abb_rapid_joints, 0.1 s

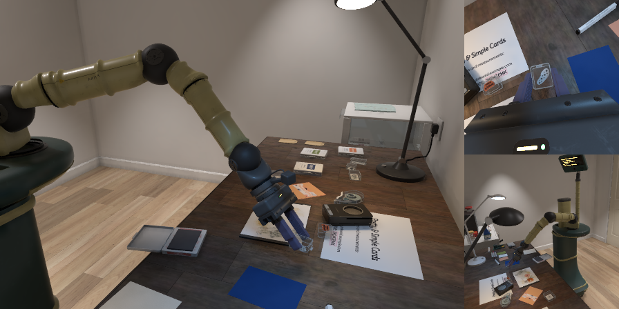R joints 61 70 -28 77 -118 -2 -22, 160 -717 807, -15 -65 -75, -97 23 0, 37. Torso joints 670. Camera -503 -806 1239, 88 34 -33, 35 -94 -1
MoveAbsJ [61.3,70.0,-28.5,77.0,-117.9,-1.8,-21.9], vmax, fine, tool0;
g_MoveTo 36.9;
Set_torso [669.9];

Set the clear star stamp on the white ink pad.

MoveAbsJ [67.3,60.6,-13.9,90.8,-126.0,10.9,-23.7], vmax, fine, tool0;
g_MoveTo 22.1;
